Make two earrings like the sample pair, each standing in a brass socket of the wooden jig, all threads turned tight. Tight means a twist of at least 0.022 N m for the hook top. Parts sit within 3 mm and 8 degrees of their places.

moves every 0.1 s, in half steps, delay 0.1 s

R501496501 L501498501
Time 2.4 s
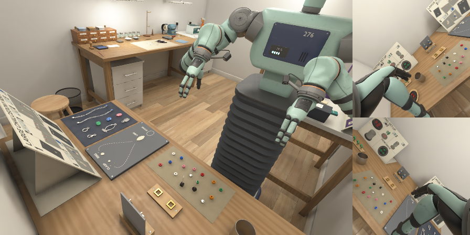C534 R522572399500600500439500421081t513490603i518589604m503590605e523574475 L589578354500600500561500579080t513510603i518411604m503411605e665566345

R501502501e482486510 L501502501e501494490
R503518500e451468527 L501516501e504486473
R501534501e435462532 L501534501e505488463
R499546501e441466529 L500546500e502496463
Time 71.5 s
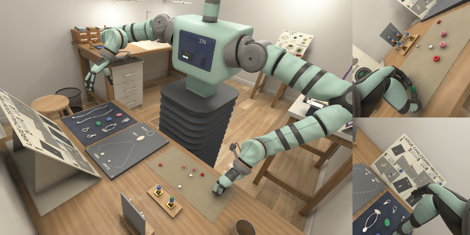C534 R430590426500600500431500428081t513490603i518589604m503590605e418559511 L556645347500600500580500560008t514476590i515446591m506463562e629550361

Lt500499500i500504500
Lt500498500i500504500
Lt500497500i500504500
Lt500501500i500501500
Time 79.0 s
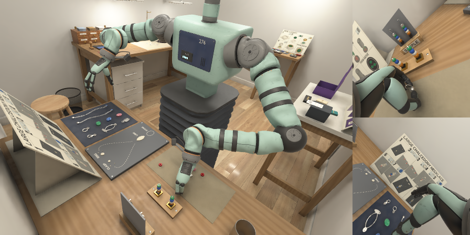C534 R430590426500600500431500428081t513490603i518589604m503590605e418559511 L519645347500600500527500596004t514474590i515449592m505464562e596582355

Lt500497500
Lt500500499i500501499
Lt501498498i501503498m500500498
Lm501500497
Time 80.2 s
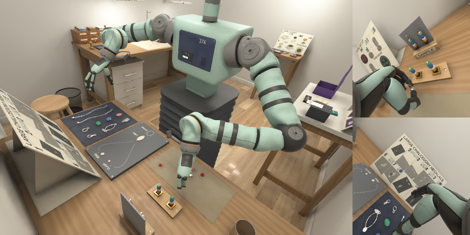C534 R430590426500600500431500428081t513490603i518589604m503590605e418559511 L517630342499600500503500600002t514473590i516452591m505464555e592580353

L481486456499440499500m500499499
L481494462497448500500e433556540
L490502473499462499500e445568556
L498514487499476499500e465546541
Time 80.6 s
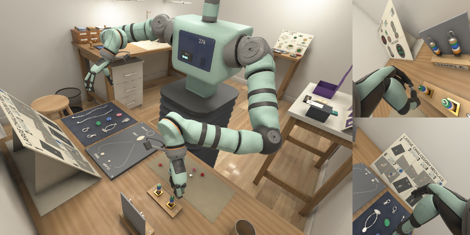C534 R429590426500600500431500428081t513490603i518589604m503590605e418559511 L512626331499600500457500590002t515473590i516452591m505463554e577587356

Le483520520
L501502501
L501498501500500500500
hold
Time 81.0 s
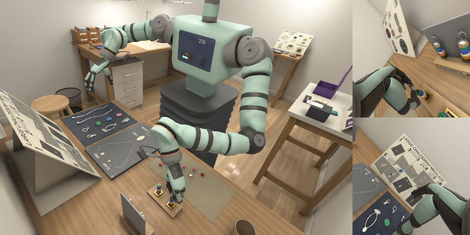C534 R430590426500600500431500428081t513490603i518589604m503590605e418558511 L511628329500600500448500585002t515473590i516452591m505463554e572593362

hold
L501504501
L501510501
L503510503
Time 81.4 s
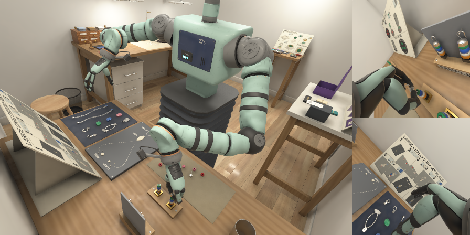C534 R430590426500600500431500428081t513490603i518589604m503590605e418559511 L511629329500600500447500585002t515473590i516452591m505463554e572593362

L503508503
hold
hold
hold
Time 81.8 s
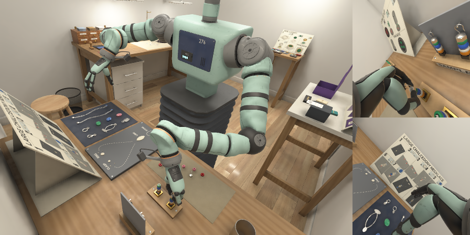C534 R430590426500600500431500428081t513490603i518589604m503590605e418559511 L511631329500600500448500585002t515473590i516452591m505463554e573593362

L501498501500510500500
L500498500500526500500
L500498500500548500500
L503498500501570501500
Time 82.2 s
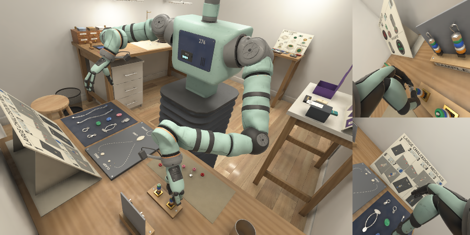C534 R430590426500600500431500428081t513490603i518589604m503590605e418559511 L511631329500600500456500590002t515473590i516452591m505463554e575591360

L503498500501588501500
L501496499501600501500e579428462
L501496499501606501500
L500498500501608501500
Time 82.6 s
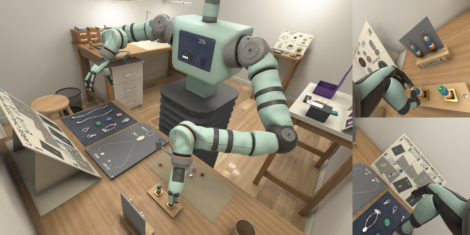C534 R430590426500600500431500428081t513490603i518589604m503590605e418559511 L511631329501600500517500598002t515473590i516452591m505463554e590579352

L500498503501608501500
L500498503501606501500
L500496500503594503500
L500496500503582503500e484428473
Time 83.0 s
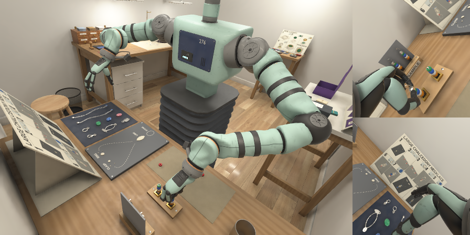C534 R430590426500600500431500428081t513490603i518589604m503590605e418559511 L511631329501600499588499547002t514473590i516453591m505463554e600561346

L501496499501576501500
L501496496500574500500
L499496499501574501500e479522499
L497496503503582500500
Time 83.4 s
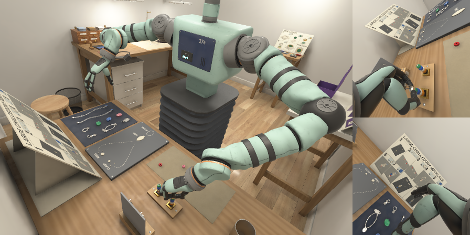C534 R430590426500600500431500428081t513490603i518589604m503590605e418559511 L511631328501600499600499498002t514473590i516453591m505463554e596553343

L500496506503594500500
L497496506501602501500
L497496506501606501500
L499496504501608499500
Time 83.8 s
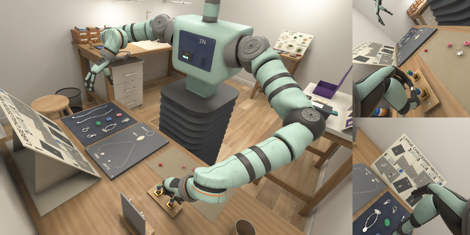C534 R430590426500600500431500428081t513490603i518589604m503590605e418559511 L511631329500600499576500435002t515473590i516452591m505463554e587561343

L500496506500608497500t502496498i500503499
L500496506497606497500
L501496504497606497500e404492510
L503496503497602497500
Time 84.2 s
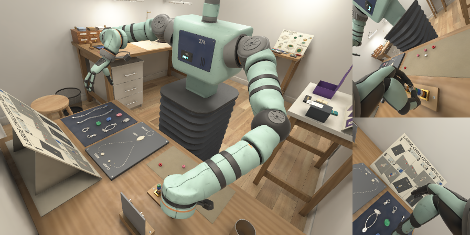C534 R430590426500600500431500428081t513490603i518589604m503590605e418559511 L510631330499600500505500400002t516473590i515452591m505463554e566564343

L504496501497592497500
L504496501499572499500
L501496501499548499500
L501496501497528497500
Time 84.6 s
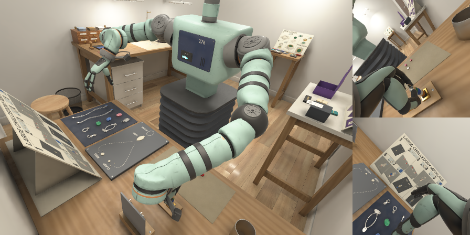C534 R430590426500600500431500428081t513490603i518589604m503590605e418559511 L511631330499600501441500419002t516473590i515452591m505463554e555563345

hold
hold
Lt499497499
L501496501500498500500t500499500i500501500
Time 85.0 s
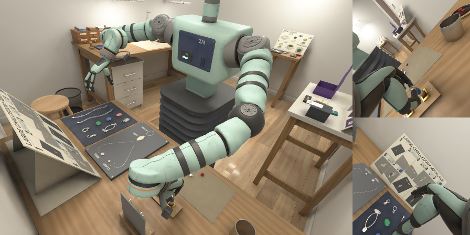C534 R430590426500600500431500428081t513490603i518589604m503590605e418559511 L511631330500600500432500427002t516473590i515452591m505463554e553563346

L501496501500496500500t500501500i500499500
L501498501500494500500
L501498501500486500500t500502500i500498500
L501496501500474500500t500503500i500498500
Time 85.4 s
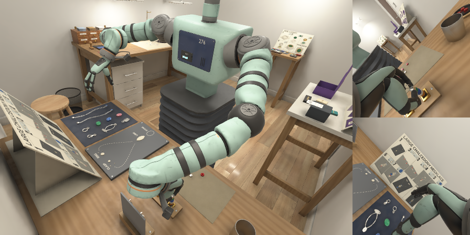C534 R430590426500600500431500428081t513490603i518589604m503590605e418559511 L511631330500600500434500425004t516474590i515451592m505463554e553563346

L503496500500450500500t500505500i499494500m500500501
L501498501499426501500t499503500m500501504
L501498501499408501500t499500500m500500505
L501496499501398501500i500498500m500500505
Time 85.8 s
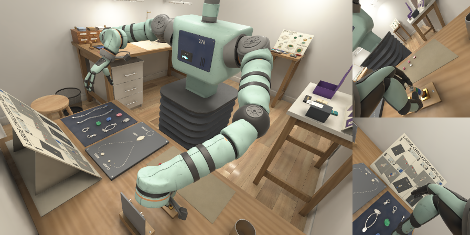C534 R430590426500600500431500428081t513490603i518589604m503590605e418559511 L510631330500600499474499403011t516478590i515446592m505463556e561563344

L501498499501392501500m500500504e585498491
L501498499500390503500m500500503
L503496500500392503500
L503496500500392503500
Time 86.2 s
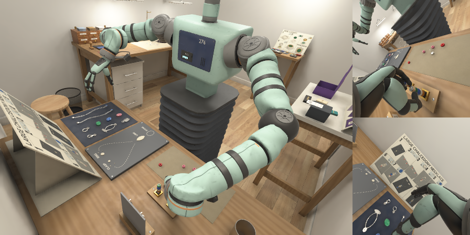C534 R430590426500600500431500428081t513490603i518589604m503590605e418559511 L510631329501600499553499415010t515477590i515444592m505463561e581562342

L503498500500392503500m500500501e582474505
L503498500499394501500
L503496500499406501500
L503496503499420504500
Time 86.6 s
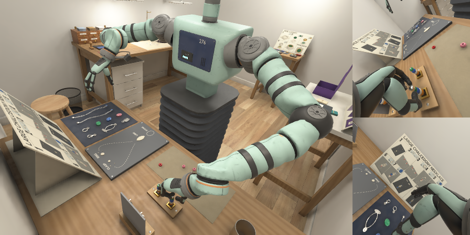C534 R430590426500600500431500428081t513490603i518589604m503590605e418559511 L511631328502600499598498480010t515477590i515444592m505463562e595554343

L501496507500428503500e520496505
L500498508501424501500e530546521
L501498501499414501500
L504496499497404503500e506576528
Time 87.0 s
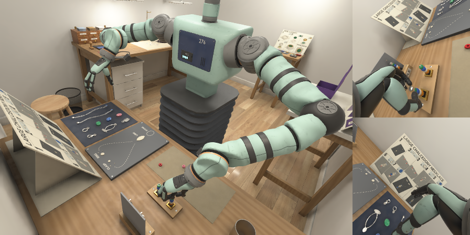C534 R430590426500600500431500427081t513490603i518589604m503590605e418559511 L511631329502600501593498537010t515477590i515444592m505463562e600560346

L503496500497396503500
L501496501497390500500
L501496501499390499500
L501498504497398497500e427570521
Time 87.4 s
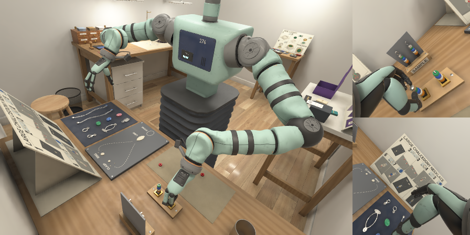C534 R430590426500600500431500428081t513490603i518589604m503590605e418559511 L511631329499600501548499588010t515477590i515444592m505463562e597573350

L501498504497408497500
L501496504497430497500
L501498504500454497500
L501498504500476497500
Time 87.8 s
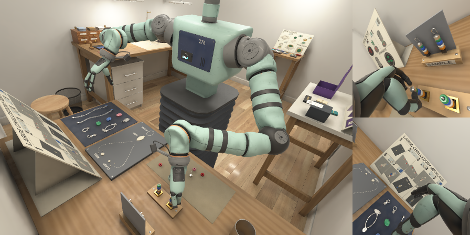C534 R429590426500600500431500428081t513490603i518589604m503590605e418559511 L511630329499600500478500598010t515477590i515444592m505463562e581587356

L501498504500492497500
hold
hold
Lt500497500i500503500
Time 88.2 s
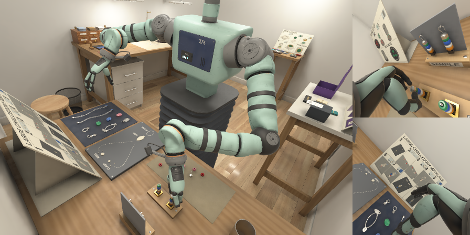C534 R430590426500600500431500428081t513490603i518589604m503590605e418559511 L511631329500600500471500596010t515477590i515444592m505463562e580588357

L501498501500502500500t499495500i500505500
Lt500496500
L501498501500504500500i501505500
Lt500499500i501505500
L503496500500506500500t500499500i501505500
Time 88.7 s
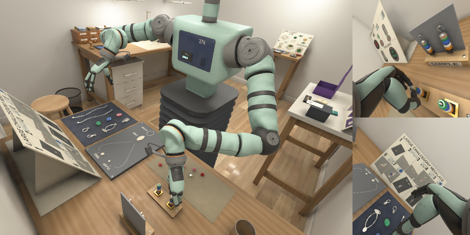C534 R430590426500600500431500428081t513490603i518589604m503590605e418559511 L511631329500600500473500596003t515473590i515449592m505463562e580588357

L503496500500514500500t500501500i500501499
L501498501500526500500t500498498i500502497m500500498
L501498501500550500500t501495497i501504496m500500497
L501496499500574500500i501504498e556444471
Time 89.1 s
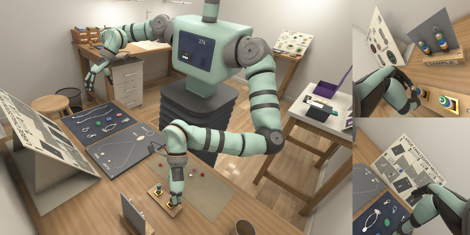C534 R430590426500600500431500428081t513490603i518589604m503590605e418559511 L511631329500600500484500599003t515474590i515451591m505463562e583586355

L501496499501592501500t501494498i501505499m500500497
L500496500501602501500m500500497
L501496501501608501500
L501496501501608501500i500506497m500500497e535422478
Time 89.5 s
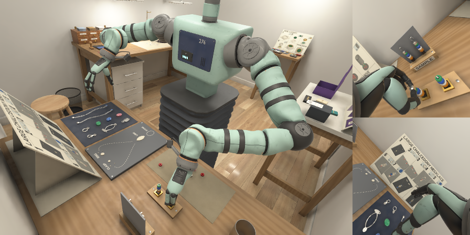C534 R430590426500600500431500428081t513490603i518589604m503590605e418559511 L511631329501600500548500588001t515472589i516452591m505463558e596573350

L499496501501600501500i501506497
L500496500503590503500
L500496500503582503500m500500498
L500496497501576501500
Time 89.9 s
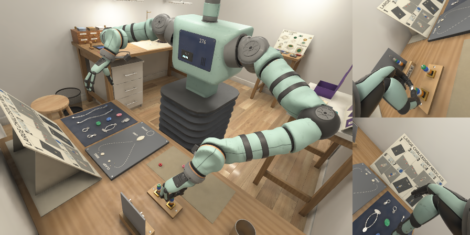C534 R430590426500600500431500428081t513490603i518589604m503590605e418559511 L511631329501600500595499530001t515472590i516452591m505463555e600558345

L499496499500574500500e480518497
L499496501501582501500m500499498
L500496503503596500500
L499494504501606501500
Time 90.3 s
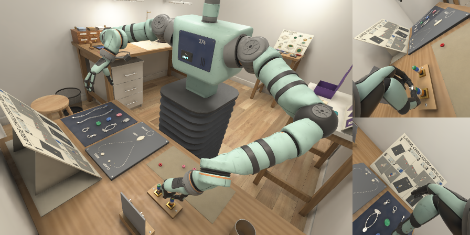C534 R430590426500600500431500428081t513490603i518589604m503590605e418559511 L511631329501600499596499472001t515472590i516452591m505463554e595559344

L497496506501608501500
L497496506501610499500
L500496506500610497500
L501496504497608497500
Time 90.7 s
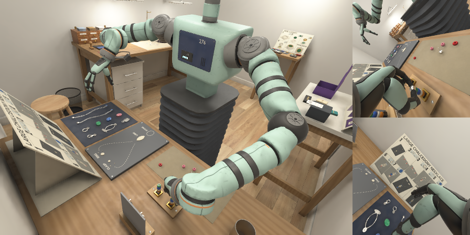C534 R430590426500600500431500428081t513490603i518589604m503590605e418559511 L510631330499600501535501406002t515472590i516452591m505462552e572565343

L503496503497608497500
L503494503497604497500
L501496501497594497500
L503496500497572497500e455492509
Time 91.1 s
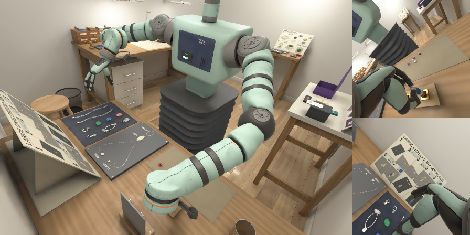C534 R430590426500600500431500428081t513490603i518589604m503590605e418559511 L511631330499600501458500409002t515472590i516452591m505462552e556565346

L503496500497548497500
L503496500497528497500
hold
hold
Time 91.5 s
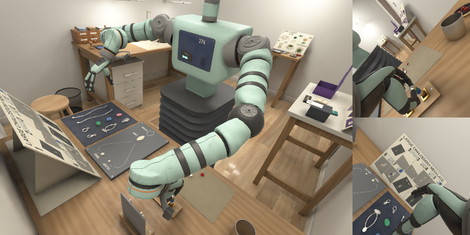C534 R430590426500600500431500428081t513490603i518589604m503590605e418559511 L511631330500600500432500427002t515472590i516452591m505462552e553564346

L501496501500498500500t501496498i500504498
Lt500499500i500501500
L503498503500496500500t500501500i500499500
L503498503500494500500t500501500
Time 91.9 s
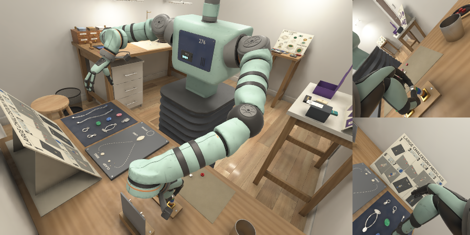C534 R430590426500600500431500428081t513490603i518589604m503590605e418559511 L511631330500600500432500427002t515472590i516452591m505462552e553564346

L501496501500486500500t500502500i500498500
L501496501500474500500t500502500i500498500
L501498501499450501500t500505501i500494500m500500502
L501498499499426501500t499503500i499495500m500501505
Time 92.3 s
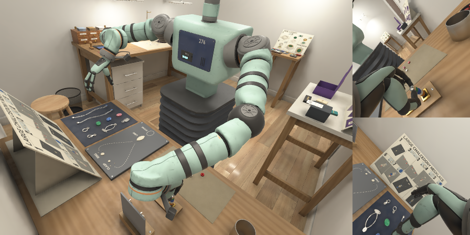C534 R430590426500600500431500428081t513490603i518589604m503590605e418559511 L510631330500600500445500416006t515475590i516449592m505462552e555564345

L501496499500408500500i499496500
L503496500501396501500m500500505
L503496500500392503500m500500505
L501496499500392503500e596496493
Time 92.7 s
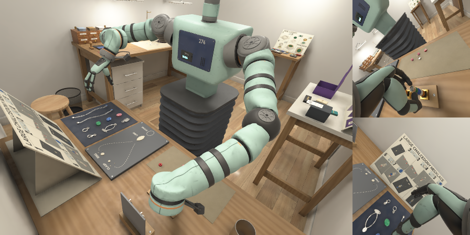C534 R430590426500600500431500427081t513490603i518589604m503590605e418559511 L510631330501600500504500400010t514477590i515445592m505463557e566564344

L501496499501392501500m500501503
L501498499501390501500
L503498497499390501500m500500501
L504496499499394501500
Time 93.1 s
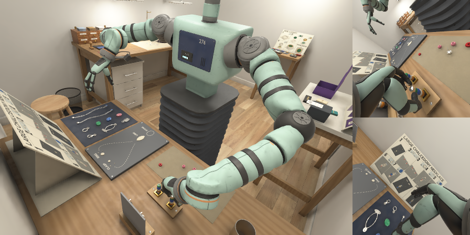C534 R430590426500600500431500428081t513490603i518589604m503590605e418559511 L510631329501600500576499435010t514477590i515445592m505464562e586563343

L504496501499404504500
L503496503499416504500
L500496506500422503500e521500507
L499498507501418501500e524550524
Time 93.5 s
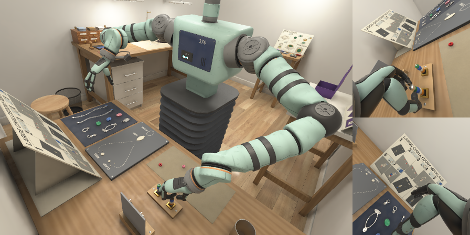C534 R430590426500600500431500428081t513490603i518589604m503590605e418559511 L511631328501600500600499503010t514477590i515445592m505463562e598555344

L500498503499412501500
L504496499496402501500
L503496500497394500500
L503496500497390500500
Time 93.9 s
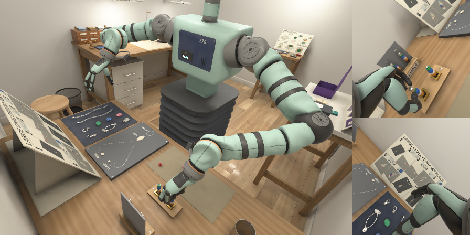C534 R430590426500600500431500428081t513490603i518589604m503590605e418559511 L511631329500600501576499565010t514477590i515445592m505463562e601567349

L501496501496392499500
L501496504497400497500
L503498506497412497500
L501498504497434497500
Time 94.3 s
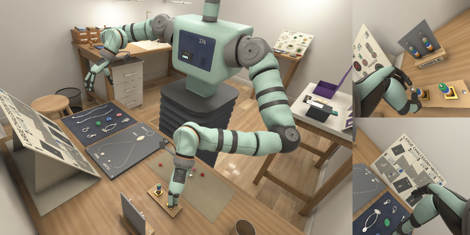C534 R430590426500600500431500428081t513490603i518589604m503590605e418559511 L511631329499600501506499600010t514477590i515444592m505463562e589584355

L501498504500460497500
L501498504500480497500
hold
hold
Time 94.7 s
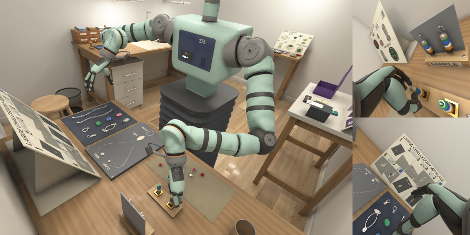C534 R430590426500600500431500428081t513490603i518589604m503590605e418559511 L511631329499600500472500596010t514477590i515444592m505463562e580592360

Lt501499500i500502500
L501498501500502500500t500495500i500505500
hold
L501496501500504500500t500496500i500505500
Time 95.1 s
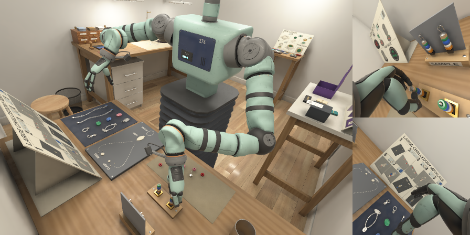C534 R430590426500600500431500428081t513490603i518589604m503590605e418559511 L511631329500600500472500596005t514474590i515448592m505463562e579592361

Li501505500
L503496500500504500500i501505500
L503498500500514500500t500502500i500501499
L501498501500528500500t500499499i500502498m500500499
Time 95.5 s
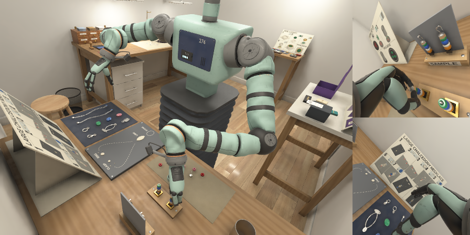C534 R430590426500600500431500428081t513490603i518589604m503590605e418559511 L511631329500600500476500597003t514473591i516452592m505463562e580591360

L500496500500550500500t501496498i501504497m500500497e542458468
L501496499500572500500t501495497
L501498499501592501500t501494498i501506498m500500497
L500498500501604501500t501494498m500500497
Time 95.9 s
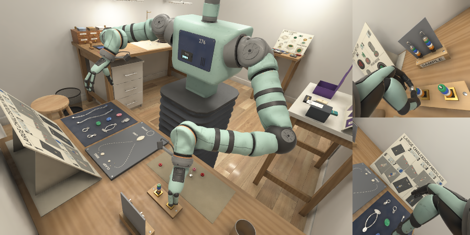C534 R430590426500600500431500428081t513490603i518589604m503590605e418559511 L511631329501600500529500596002t515473589i516453591m506463559e593579353

L501496501501608501500
L500496503503608500500m500500497
L499496501504600501500
L500496500503592503500e493424470
